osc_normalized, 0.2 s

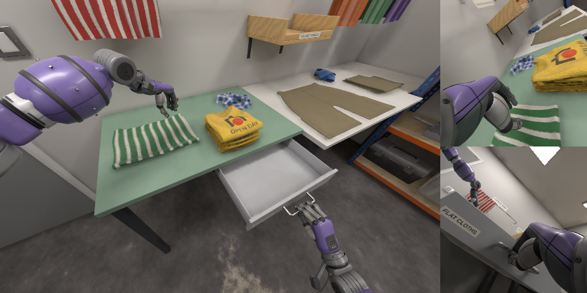R 402 -280 717, 90 29 -31, 30 9 95, 0, tips 15 44 123, 19 51 124, 7 49 126, -13 58 122. L 684 191 946, 8 -4 -100, -90 42 -9, 29, tips 15 -25 124, 21 -69 125, 4 -69 125, -12 -69 122. Base. Head 0 45. Camera 187 0 1248, 71 0 -71, 0 -100 0

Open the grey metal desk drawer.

[-0.019, -0.011, 0.000, 0.000, 0.000, 0.000, 1.00, 0.000, 0.000, 0.000, 0.000, 0.000, 0.000, 0.000, 0.000, 0.000, 0.000, 0.000, 0.000, 0.000, 0.000, 0.000, 0.000, 0.000, 0.000, 0.39, 0.000, 0.000, 0.000, 0.000, 0.000, 0.000, 0.000, 0.000, 0.000, 0.000, 0.000, 0.000, 0.000, 0.000, 0.000, 0.000, 0.000]
